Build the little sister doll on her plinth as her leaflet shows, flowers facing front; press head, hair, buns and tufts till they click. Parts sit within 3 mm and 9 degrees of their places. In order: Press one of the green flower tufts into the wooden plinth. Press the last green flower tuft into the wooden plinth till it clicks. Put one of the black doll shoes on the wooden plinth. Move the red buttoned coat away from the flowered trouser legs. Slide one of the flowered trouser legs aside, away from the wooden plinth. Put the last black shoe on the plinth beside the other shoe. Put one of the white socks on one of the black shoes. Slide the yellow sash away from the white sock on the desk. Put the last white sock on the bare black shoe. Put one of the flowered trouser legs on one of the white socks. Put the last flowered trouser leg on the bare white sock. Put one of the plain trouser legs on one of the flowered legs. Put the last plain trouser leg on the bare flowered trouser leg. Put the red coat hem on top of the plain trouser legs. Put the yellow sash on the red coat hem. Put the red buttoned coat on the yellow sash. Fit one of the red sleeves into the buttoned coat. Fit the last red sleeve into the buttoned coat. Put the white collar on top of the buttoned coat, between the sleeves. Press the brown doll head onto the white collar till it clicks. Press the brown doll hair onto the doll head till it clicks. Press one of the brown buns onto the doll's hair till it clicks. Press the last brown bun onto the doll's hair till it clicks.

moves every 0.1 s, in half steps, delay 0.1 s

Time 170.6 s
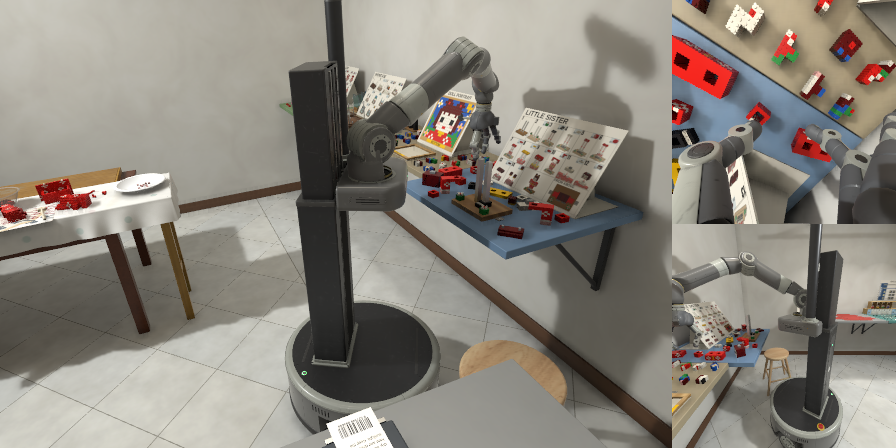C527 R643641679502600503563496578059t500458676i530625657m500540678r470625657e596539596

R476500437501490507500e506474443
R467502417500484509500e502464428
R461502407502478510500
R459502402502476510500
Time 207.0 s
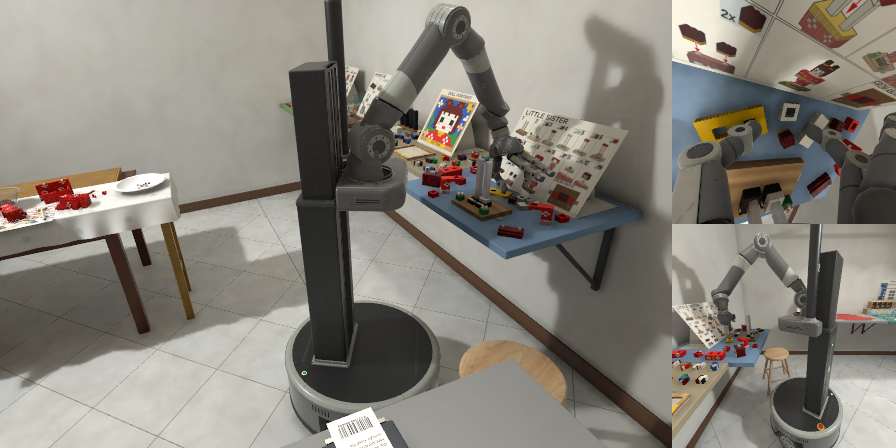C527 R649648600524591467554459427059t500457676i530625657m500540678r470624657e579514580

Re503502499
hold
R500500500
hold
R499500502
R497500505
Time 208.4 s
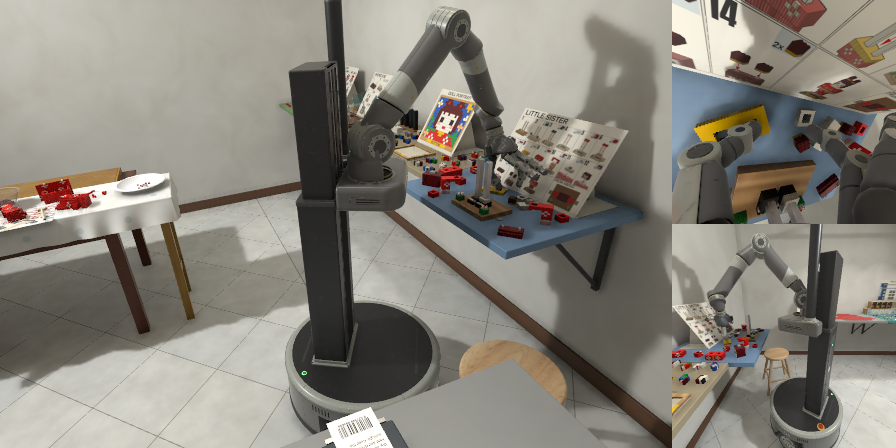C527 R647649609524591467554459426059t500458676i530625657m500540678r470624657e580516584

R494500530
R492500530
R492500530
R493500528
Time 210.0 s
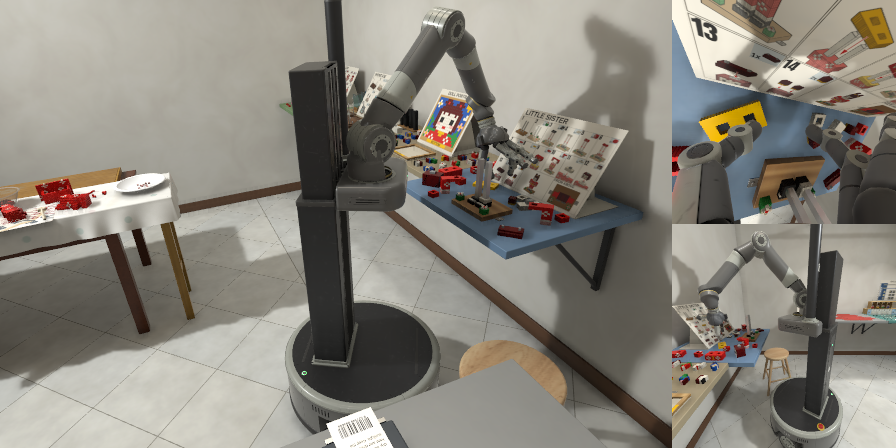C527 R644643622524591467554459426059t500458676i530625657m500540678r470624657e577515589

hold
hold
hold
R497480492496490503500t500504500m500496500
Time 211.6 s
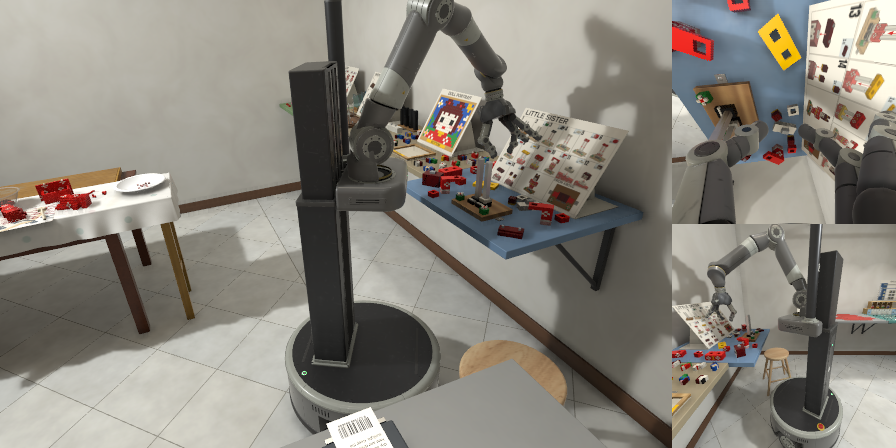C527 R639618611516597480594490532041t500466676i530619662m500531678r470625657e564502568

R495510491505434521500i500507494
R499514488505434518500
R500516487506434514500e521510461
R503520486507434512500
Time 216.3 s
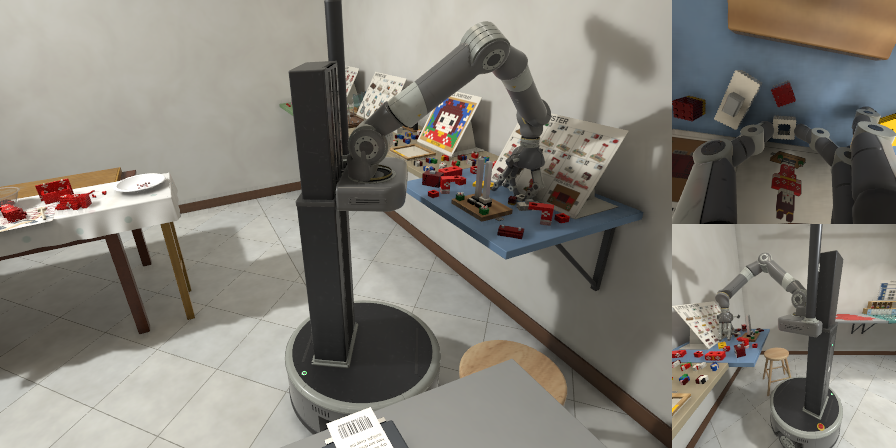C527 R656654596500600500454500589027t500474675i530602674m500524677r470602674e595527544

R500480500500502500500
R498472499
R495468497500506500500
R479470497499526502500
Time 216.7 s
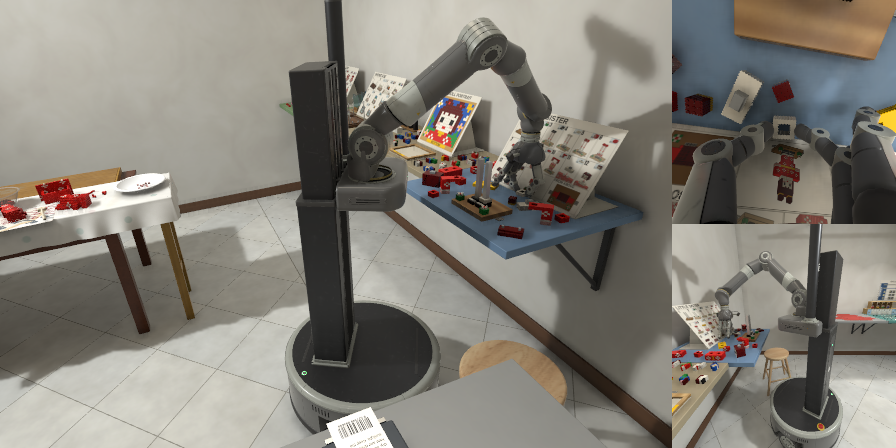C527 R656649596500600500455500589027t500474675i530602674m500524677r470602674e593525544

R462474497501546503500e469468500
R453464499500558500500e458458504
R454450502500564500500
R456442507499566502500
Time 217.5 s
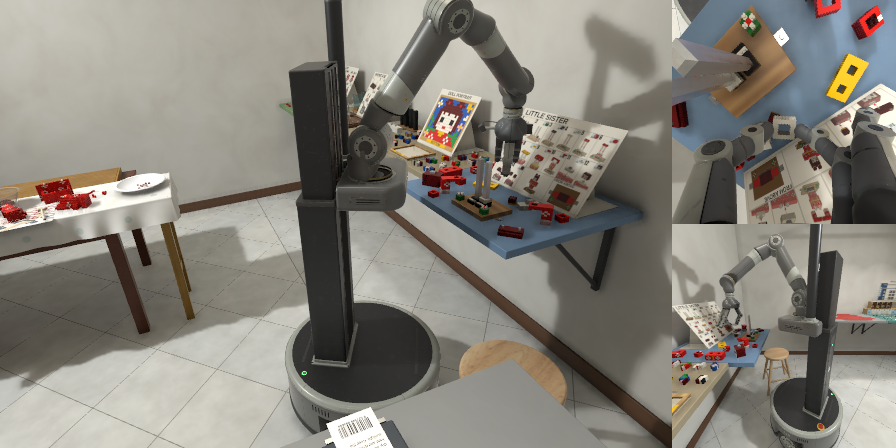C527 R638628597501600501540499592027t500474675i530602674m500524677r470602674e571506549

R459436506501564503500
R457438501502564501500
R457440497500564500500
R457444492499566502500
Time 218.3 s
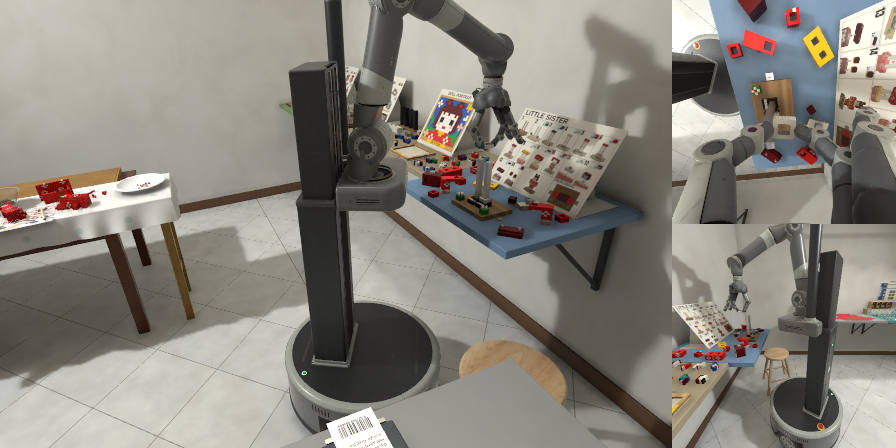C527 R619604593501600500599499515027t500474675i530602674m500524677r470602674e537493560

R475516470499536502500
R488526483499518502500
R496524494
R500514500499500502500
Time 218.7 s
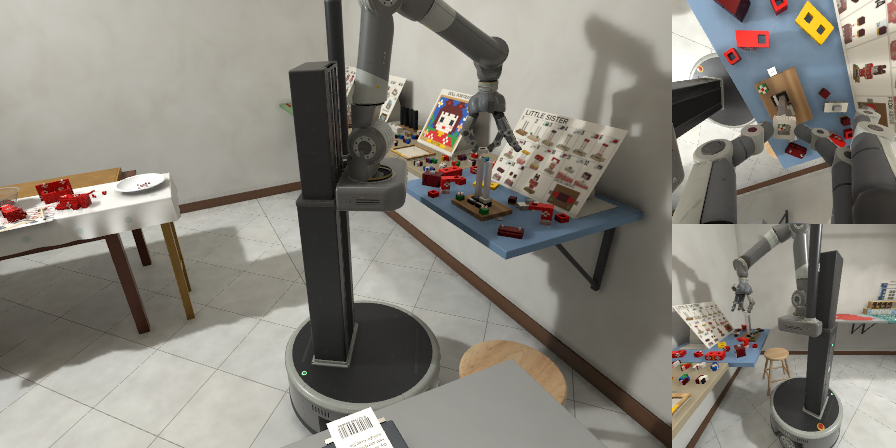C527 R614607588501600500600499491027t500474675i530602674m500524677r470602674e530492562

R502504501
R500500500
hold
hold
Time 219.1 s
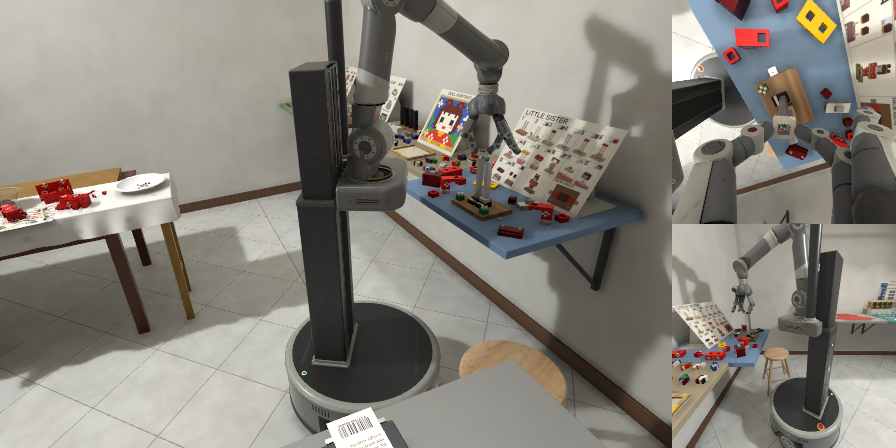C527 R614608588500600500600500491027t500474675i530602674m500524677r470602674e532492562

R498506499502498501500
R498512499
R498514499
R500514500
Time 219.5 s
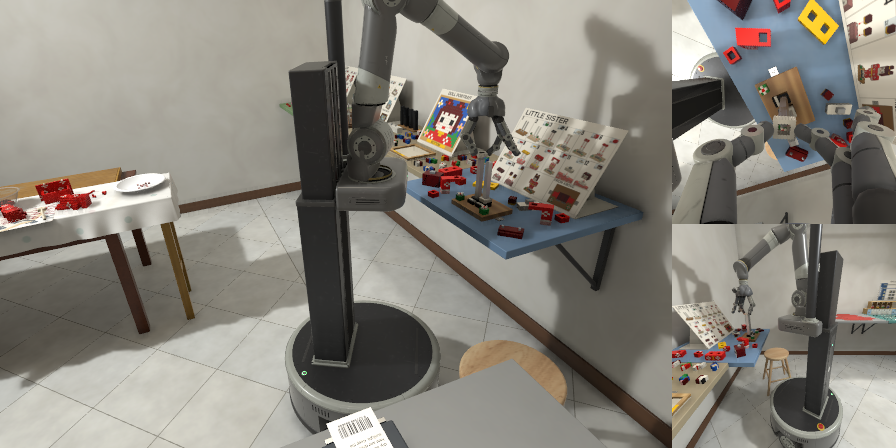C527 R614610588500600500600500492027t500474675i530602674m500524677r470602674e532492561

R500514500
R500514500500498500500
R498510499500488500500
R498508499500478500500
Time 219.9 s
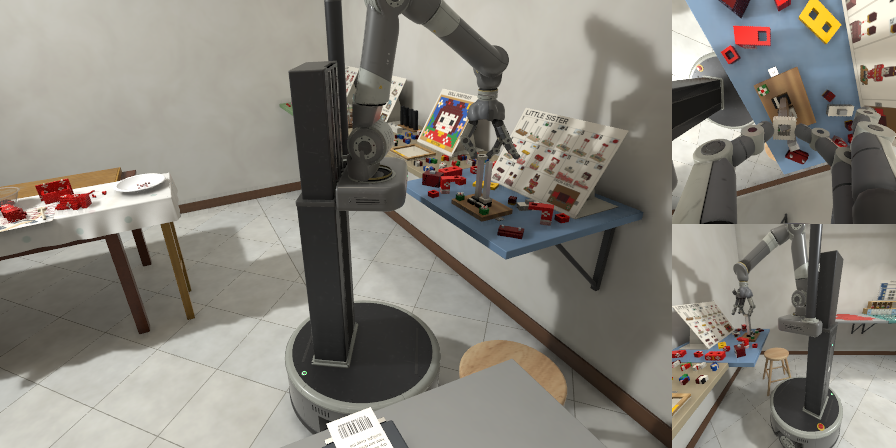C527 R614612588500600500600500494026t500475675i530602674m500524677r470602674e534492561

R500508500500470500500
R500504500500466500500
R500502500500468500500
R500500500500474500500
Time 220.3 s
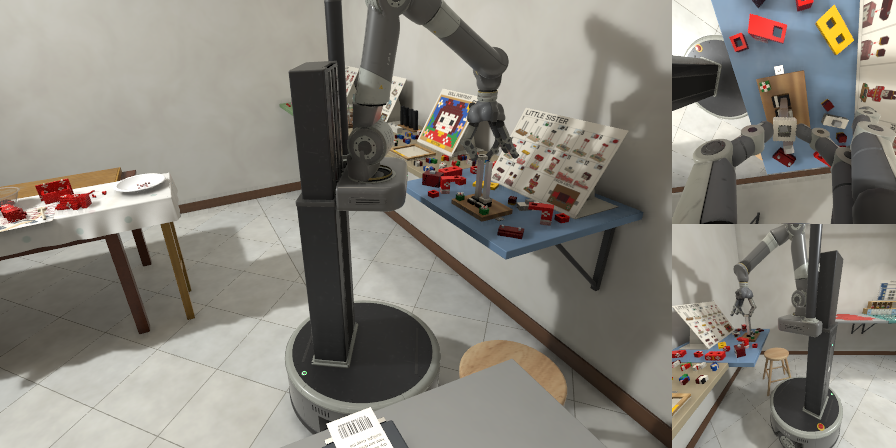C527 R614613588500600500599500517026t500475675i530602674m500525678r470602674e535492560

R500500500500480500500
R500502500500484500500
R501502498500488500500
R501500498500490500500
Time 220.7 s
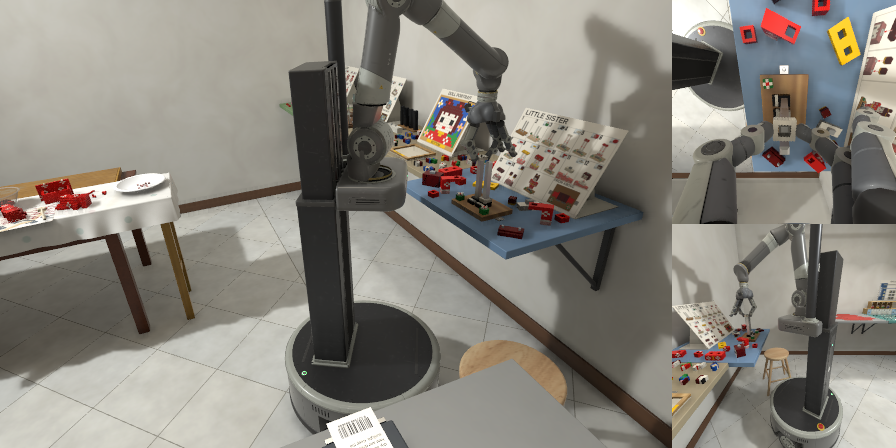C527 R614614588500600500595500531027t500474675i530602674m500525678r470602674e535492560

R500500500500492500500
R500502500500494500500
R500502500
R500502500
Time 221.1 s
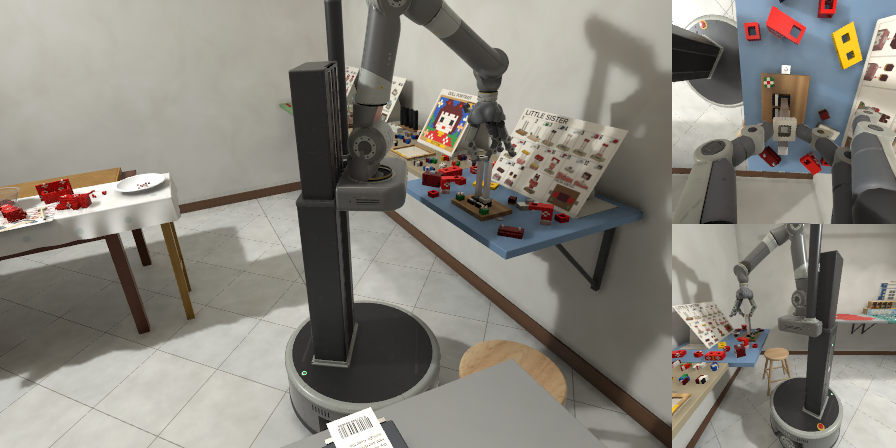C527 R614614588500600500593500537027t500474675i530602674m500525678r470602674e535492560

R500502500
R500506500
R500520500
R500536500
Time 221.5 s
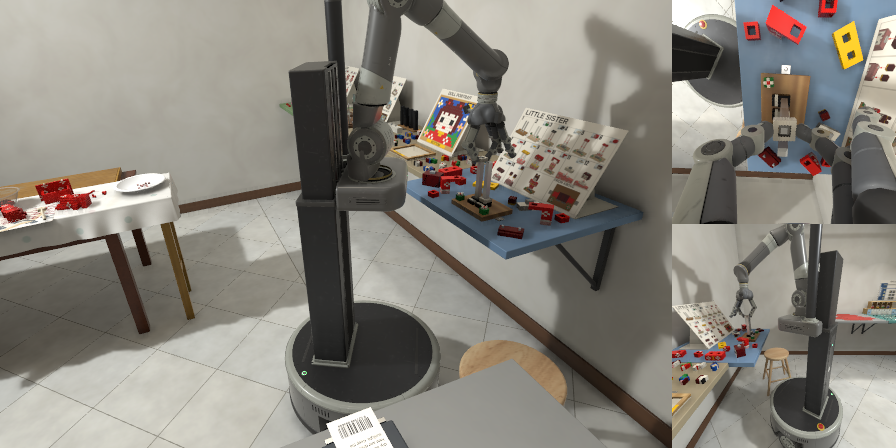C527 R614615588500600500593500536027t500474675i530602674m500525678r470602674e536492560

R500552500
R499560502499498497500
R499554502489498495500
R496544503479500492500
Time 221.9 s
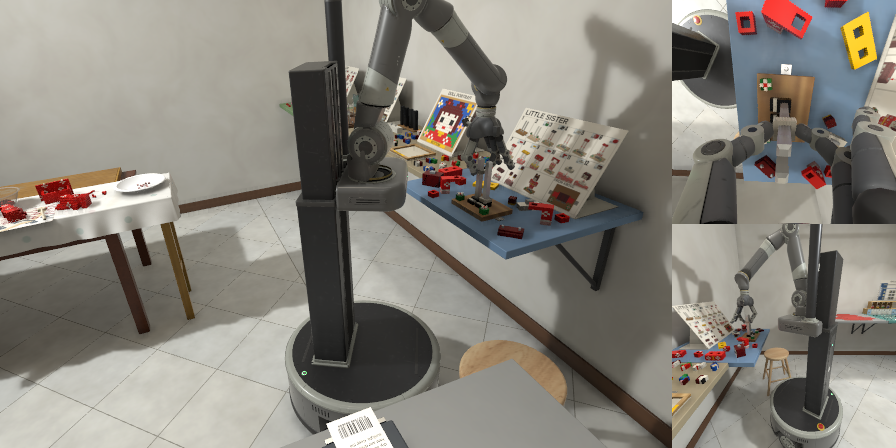C527 R614627588500600499593500537027t500474675i530602674m500525678r470602674e544494558

R496536504472500489500
R497530505470500485500
R497528505467500486500e542516527
R496530507467500486500
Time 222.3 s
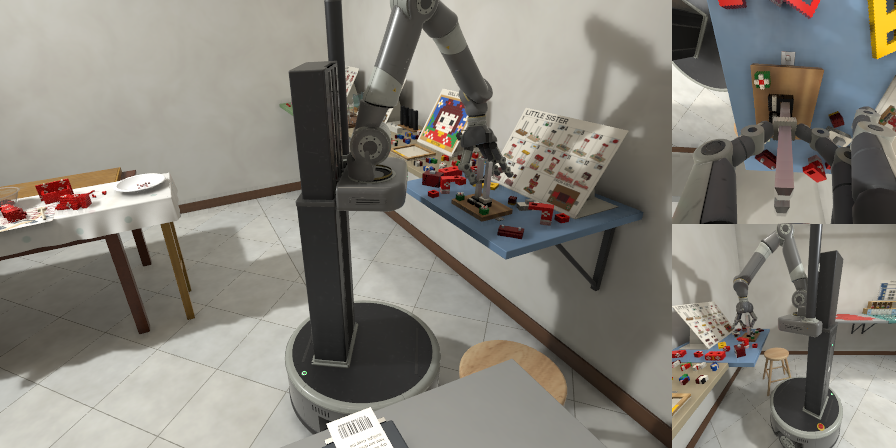C527 R614635588508597478593500537027t500474675i530602674m500525678r470602674e552496561

R499532506469500487500
R497532505475500488500
R498534504484498492500
R500536500
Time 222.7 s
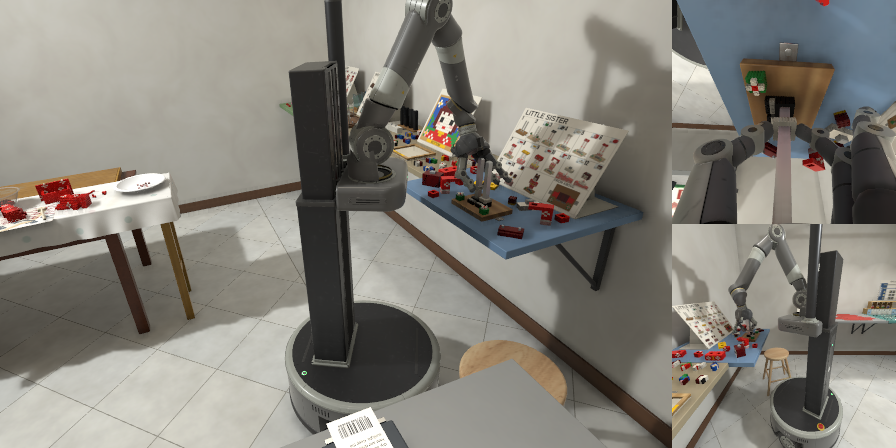C527 R614642589516590459593500536027t500474675i530602674m500525678r470602674e563501569

R500528500
R500516500
R500508500
hold
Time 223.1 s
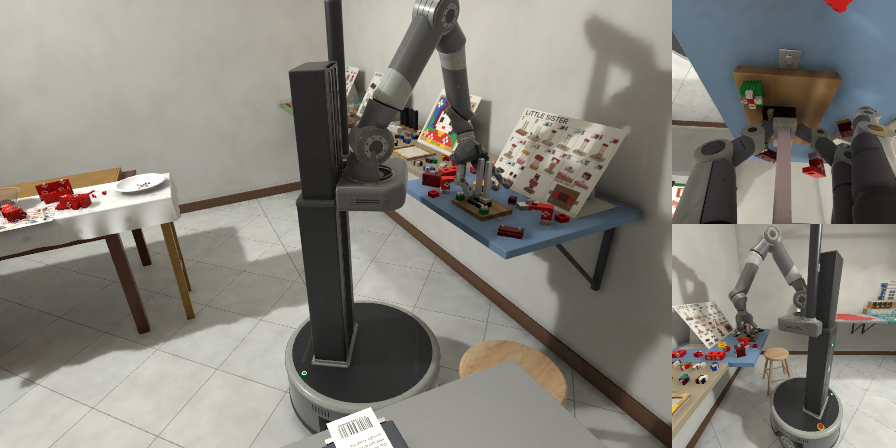C527 R614647589517589458593500537027t500474675i530602674m500525678r470602674e568505572

hold
hold
hold
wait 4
Rt500505499i500506497m500492498r500506497
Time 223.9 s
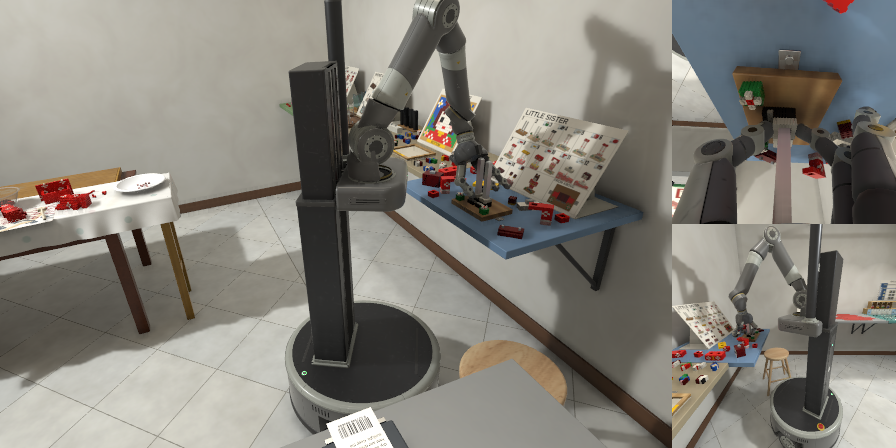C527 R614647589517589458593500537027t500474675i530602674m500525678r470602674e569505572

Rt500502500i500502499m500497499r500502499
Rt500499500i500499500m500501500r500499500
Rt500498500m500502500
Rt500497500i500498501m500503500r500498501
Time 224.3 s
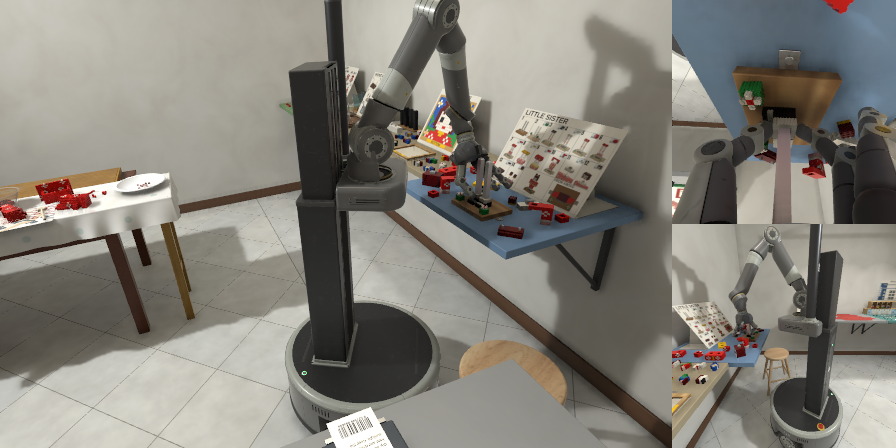C527 R614647589517589458593500537029t500473676i530603674m500526678r470603674e569505572

Rt500496500m500504500
Rt500490500i500510494m500510500r500510494
Rt500482500i500515490m500517500r500515490
Rt500482500i500512492m500517500r500512492
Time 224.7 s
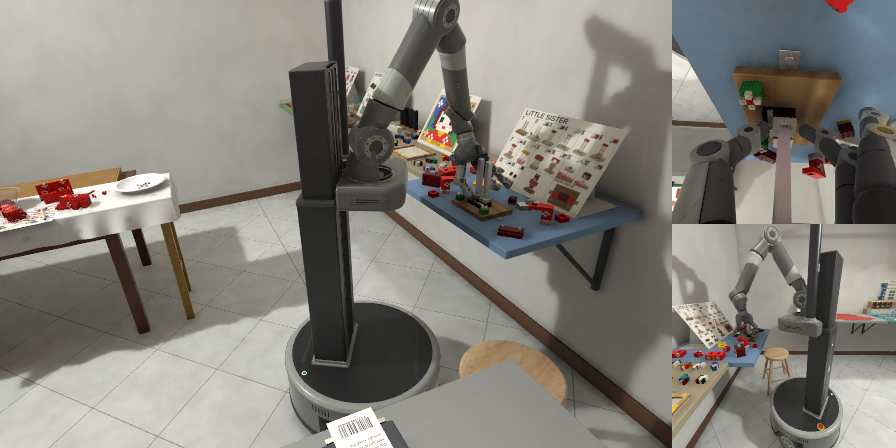C527 R614647589517589458593500537043t500467676i530607671m500533678r470607671e569505572

Ri500508494m500511500r500508494
Ri500506495r500506495
Ri500506495r500506495
Ri500505496r500505496
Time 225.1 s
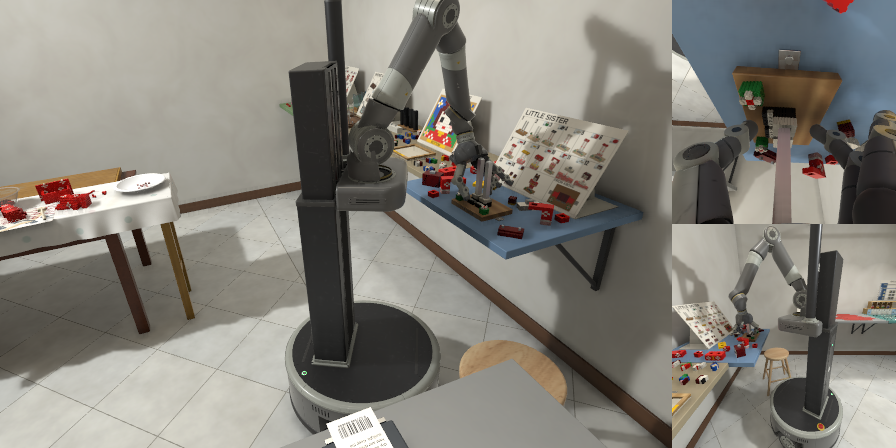C527 R614647589517589458593500537071t500452676i530618663m500546678r470618663e569505572

Ri500505496r500505496
Rt500499500i500504496r500504496
R498492504
R496482509i500503497r500503497
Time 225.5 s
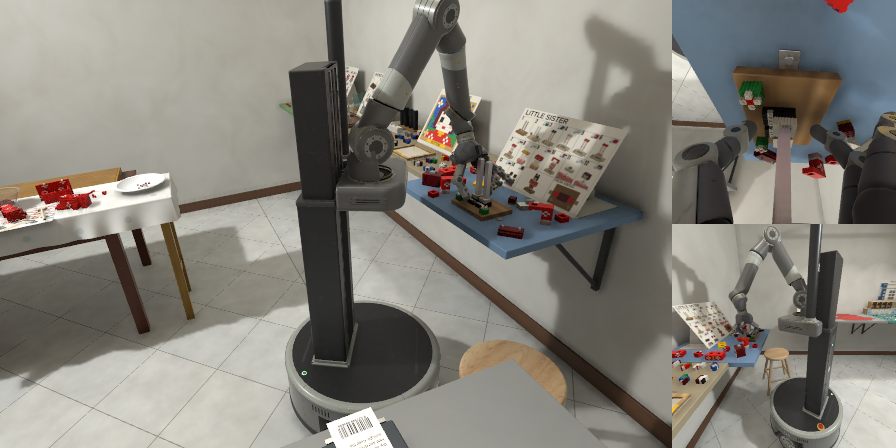C527 R614647589517589458593500537072t500451676i530622660m500547678r470622660e569505572

R496464522506510496500i500505496r500505496
R498450535512520495500
R504452542518536491500i500503497r500503497
R509464549524548487500
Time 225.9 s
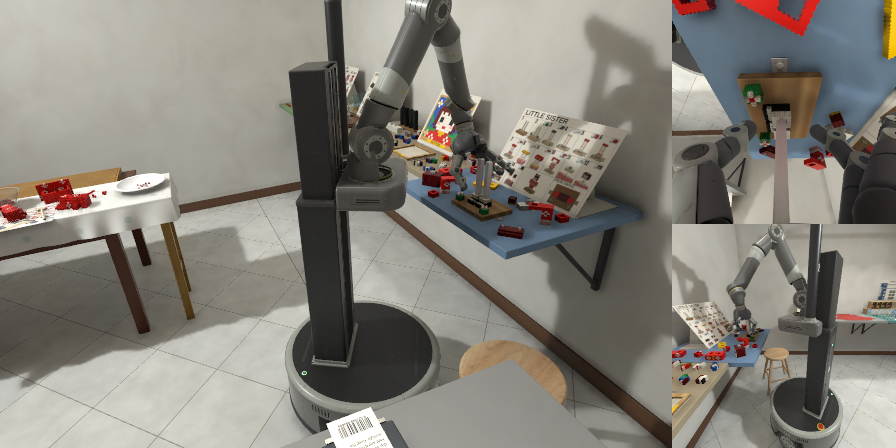C527 R613639595516591461596495527072t500451676i530625657m500547678r470625657e563502571

R512474553529554487500
R509478554529558490500
R506484561526558493500
R500492572525558494500
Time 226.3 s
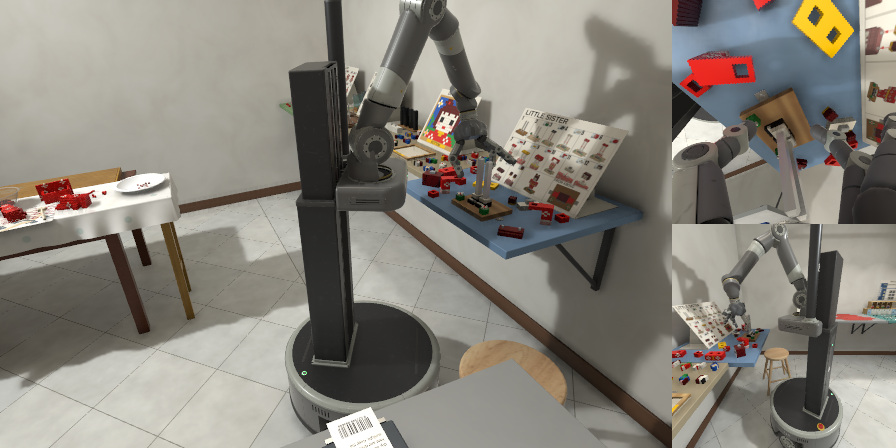C527 R615633607511596475597485482072t500451676i530625657m500547678r470625657e559500570

R494502580524560496500
R492512583521560497500e530516515
R495522582520560501500
R499526580520560501500
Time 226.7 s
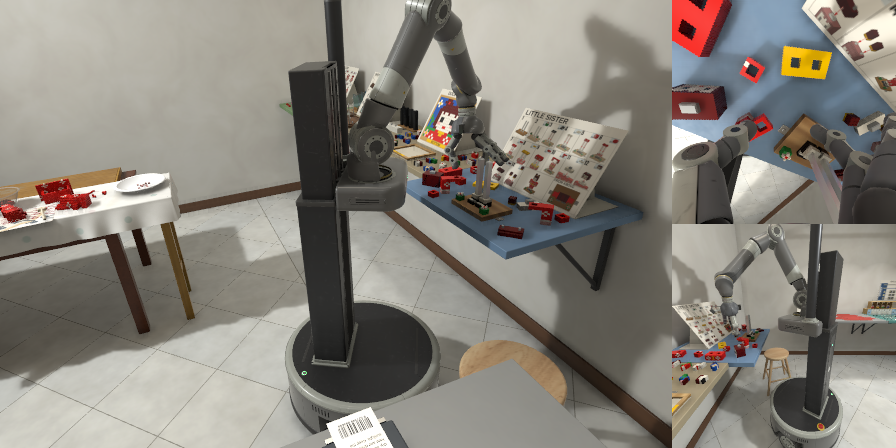C527 R614634625505599487578488438072t500451676i530625657m500547678r470625657e563502573

R501530574518558500500
R501532570517556502500
R501534547513538502500
R501534521506518501500
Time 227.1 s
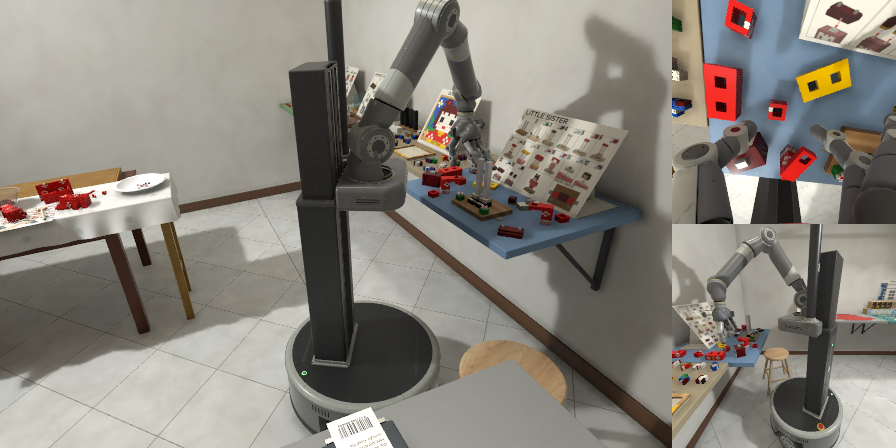C527 R614641641500600498545498410072t500451676i530625657m500547678r470625657e571508579

R500522504
hold
hold
hold
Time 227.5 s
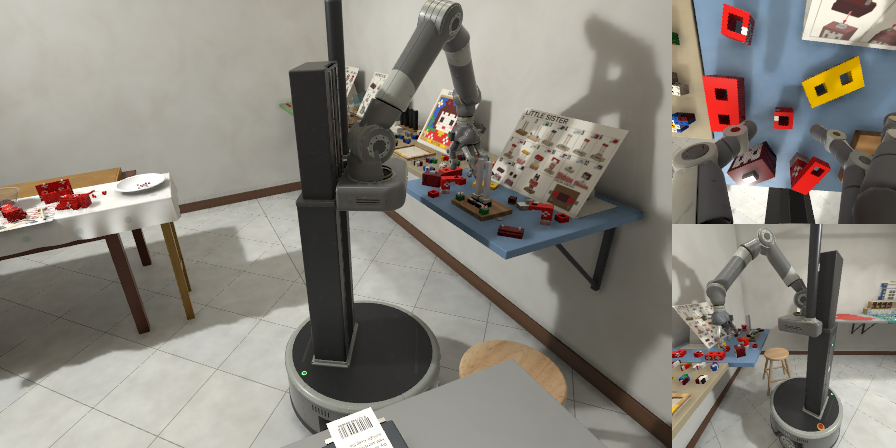C527 R614645643500600500541500409072t500451676i530625657m500547678r470625657e574510581

R500520500t500503500m500497500
R500540500t500511500m500489500
R500542500t500512500m500488500
R498532499t500512500m500488500
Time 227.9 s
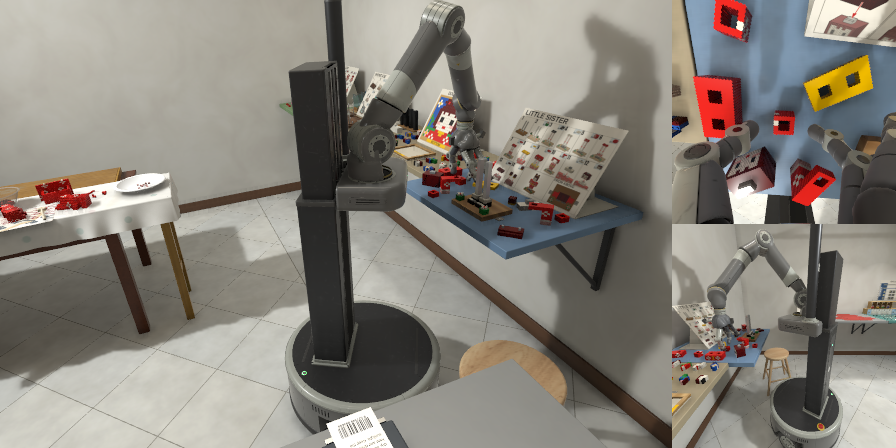C527 R614650643500600500541500409061t500456676i530625657m500541678r470625657e576512583

R498520499t500512500m500488500
R500510500t500512500m500488500
Rt500512500m500488500
Rt500502499m500497499
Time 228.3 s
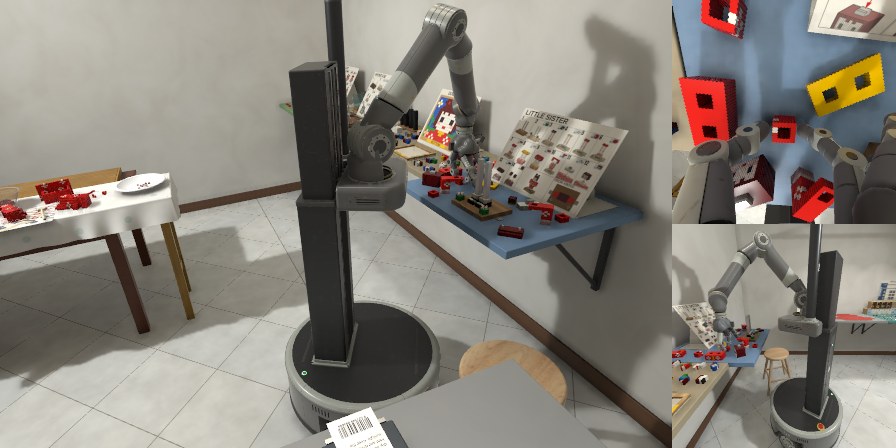C527 R614654643500600500541500409033t500470676i530625657m500526678r470625657e578514585

Rt500504499i500497503m500493498r500497503
Rt500506498i500493506m500489496r500493506
Rt500509498i500493506m500487496r500493506
Ri500492506r500492506
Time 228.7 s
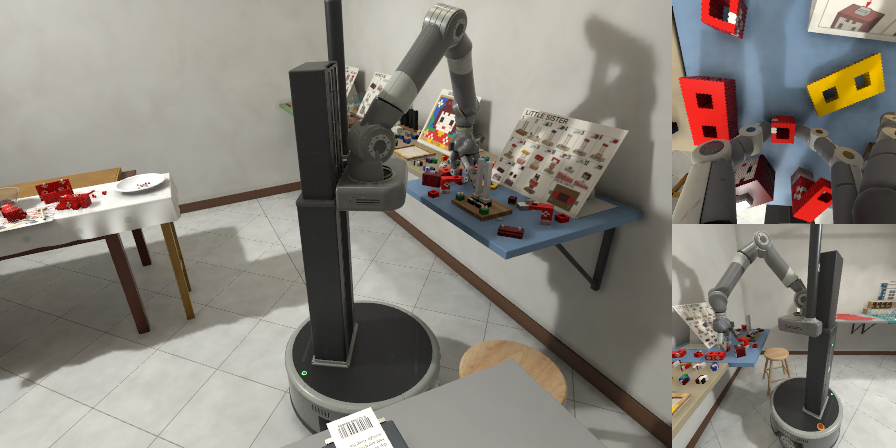C527 R614654643500600500541500409027t500472675i530621661m500523678r470621661e578514585

Ri500492506m500488496r500492506
R501498498i500492506r500492506
R501490498i500492505r500492505
R498480499i500492505r500492505
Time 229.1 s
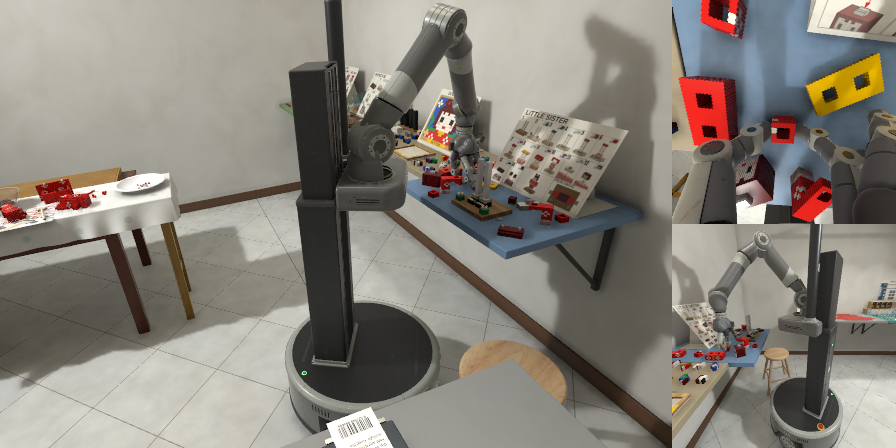C527 R614654643500600500541500409026t500473676i530611668m500523678r470611668e578514584

R499454493500494500500i500492505r500492505
R502432483500486500500i500492505r500492505
R505430458500462500500e469466445
R508438435500440500500e471468432
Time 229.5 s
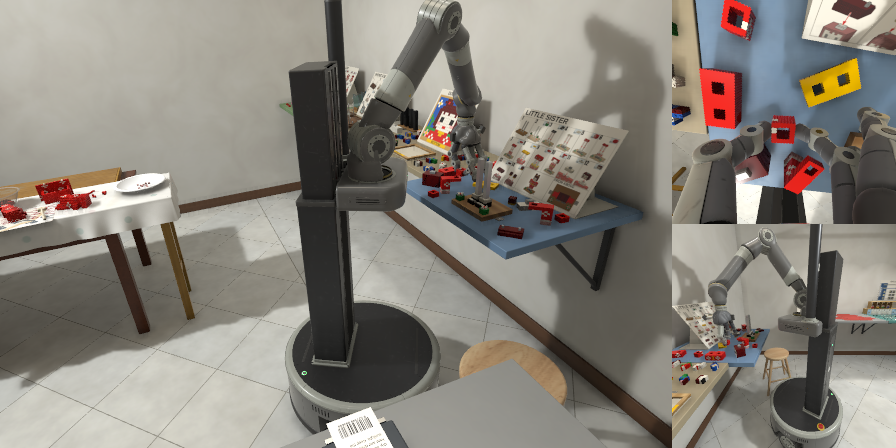C527 R614643640501600500549500413026t500473676i530602674m500523678r470602674e573509580

R506440425499432502500
R500438424499430502500
R492434429499434502500
R491432433499438502500
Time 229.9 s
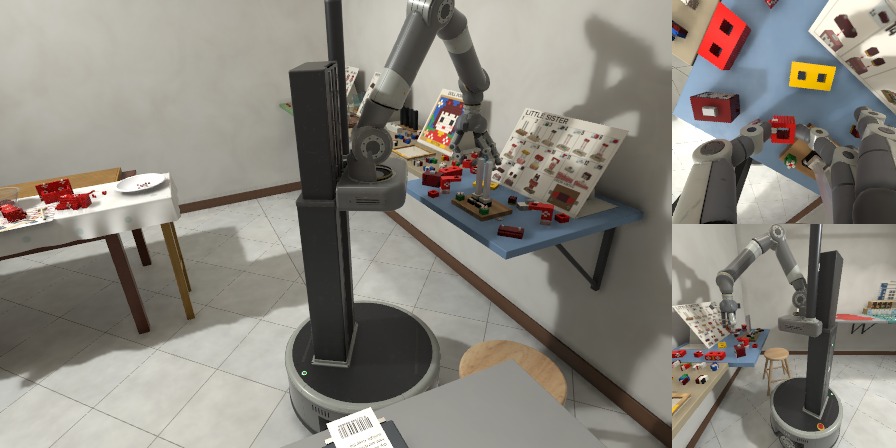C527 R615629624501600501586500448026t500473676i530600675m500523678r470600675e563501566

R492434436499442502500
R492438436499446502500
R494440435497450501500
R499444430497452501500
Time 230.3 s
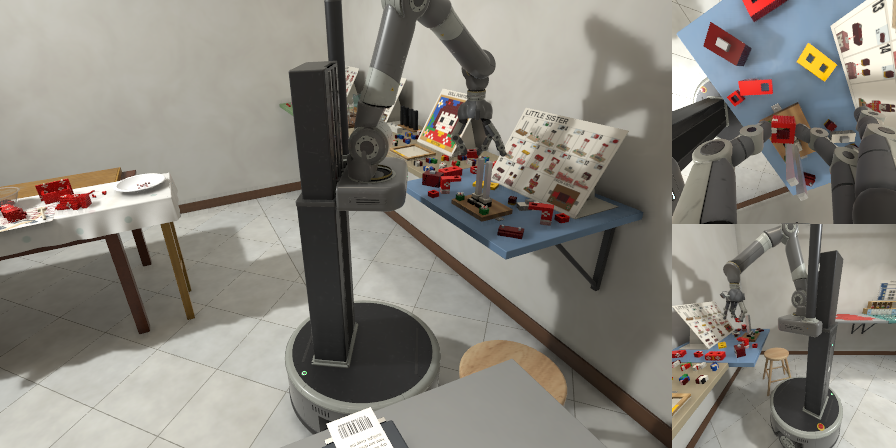C527 R613615610501600501599499489026t500473676i530600675m500523678r470600675e546495560

R505446427499452502500
R509454422499452502500
R511466419499452502500
R508494444499466502500
